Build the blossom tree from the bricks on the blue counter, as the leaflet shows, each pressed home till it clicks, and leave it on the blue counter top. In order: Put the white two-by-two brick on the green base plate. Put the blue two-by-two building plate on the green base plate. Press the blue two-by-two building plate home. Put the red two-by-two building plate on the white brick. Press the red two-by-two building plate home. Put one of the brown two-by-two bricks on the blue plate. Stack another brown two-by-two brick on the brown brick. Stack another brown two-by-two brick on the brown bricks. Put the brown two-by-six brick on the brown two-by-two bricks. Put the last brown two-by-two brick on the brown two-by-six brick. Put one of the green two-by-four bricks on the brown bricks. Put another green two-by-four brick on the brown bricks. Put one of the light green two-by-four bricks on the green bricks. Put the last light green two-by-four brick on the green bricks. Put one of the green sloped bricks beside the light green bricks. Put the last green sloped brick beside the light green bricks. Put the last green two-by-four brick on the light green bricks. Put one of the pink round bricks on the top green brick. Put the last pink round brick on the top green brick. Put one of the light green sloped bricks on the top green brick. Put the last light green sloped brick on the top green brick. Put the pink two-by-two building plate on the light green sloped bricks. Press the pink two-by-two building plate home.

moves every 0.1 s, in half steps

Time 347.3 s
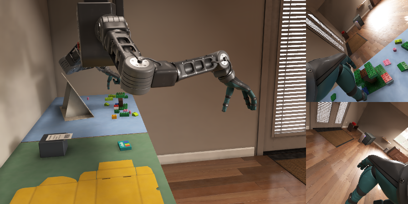C514 R585583542499600500596501527096t515488623i521606624m504606625r487607622e489537480 L423603789499599510401500483055t515501624i515405625m506456573r490460566e371550698

L408506565485480498500
L426520555487484498500
L452530536490488499500
L475530520496492500500
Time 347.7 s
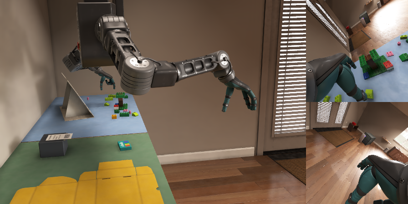C514 R585583542499600500596501527096t515488623i521606624m504606625r487607622e489537480 L409607798499600501404500473055t515501624i515405625m506457574r490460566e374547707

L490522506498496501500
hold
hold
hold
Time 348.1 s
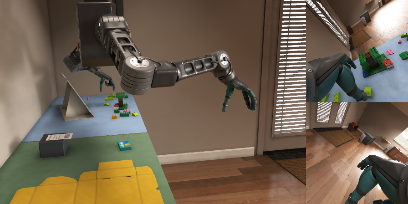C514 R585583541499600500596501527096t515488623i521606624m504606625r487607622e489537480 L409609799499600501404499472055t515501624i515405625m506457574r490460566e375548708

hold
B501503500
B502513500
B503528500
B504543499
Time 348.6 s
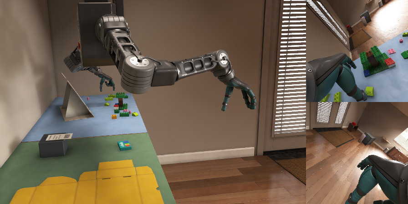C514 R584582545499600500596501527096t515488623i521606624m504606625r487607622e489537484 L408610802499600500404499472055t515501624i515405625m506457574r490460566e374548712

B506555499
B507562499
B507565499
B507563499
